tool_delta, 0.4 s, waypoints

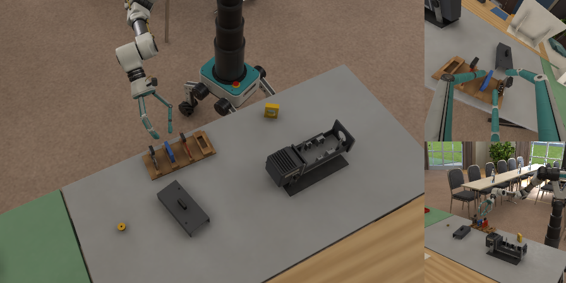R -214 1161 747, 35 57 -74, -90 0 -43, 55, tips 0 -33 200, 30 17 200, -30 17 200. Base. Camera 1291, -2 85 52, 100 3 0

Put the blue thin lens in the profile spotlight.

R497500503500500500481t500510499i487493498m512493498
